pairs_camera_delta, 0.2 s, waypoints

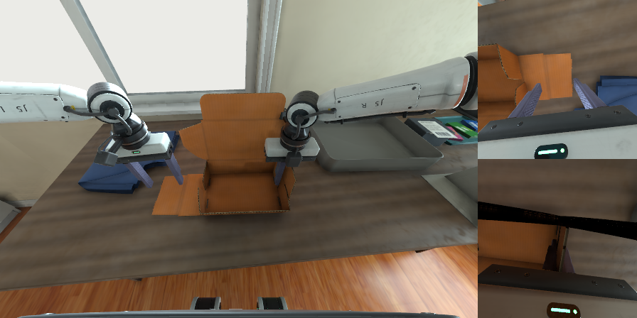R 135 70 525, 0 67 74, 100 -2 2, 6. L -228 69 490, 5 67 74, -99 11 -2, 84. Base. Head 0 47. Camera 1278, 0 -68 -73

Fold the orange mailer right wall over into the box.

R: position x=+1 y=+7 z=+5 rotation rx=-1.0 ry=+0.2 rz=+0.2 grip=+1 | L: position x=+21 y=-19 z=-29 rotation rx=+0.0 ry=-10.9 rz=-13.1 | base forward=+0 left=+0 turn_left=+0.0 | head pan=-0.1 tilt=-0.2
